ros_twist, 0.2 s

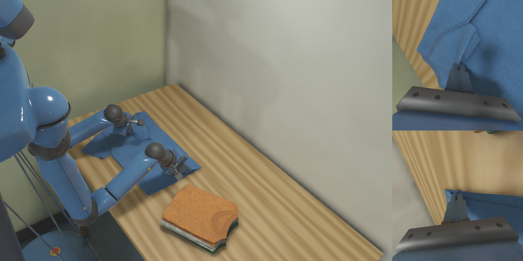R 594 -185 827, 67 -1 -74, -74 0 -67, 3. L 522 151 828, 46 32 -83, -68 -47 -56, 4. Base. Camera -148 -1115 2016, 49 59 -64, 80 -60 6

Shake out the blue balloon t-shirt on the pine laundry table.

right_twist: {linear: {x: 0.003, y: 0.000, z: 0.003}, angular: {x: 0.00, y: 0.00, z: 0.00}}
right_gripper: {position: 0.018}
left_twist: {linear: {x: 0.002, y: 0.001, z: 0.000}, angular: {x: 0.00, y: 0.00, z: 0.04}}
left_gripper: {position: 0.014}
cmd_vel: {linear: {x: 0.000, y: 0.000}, angular: {z: 0.00}}
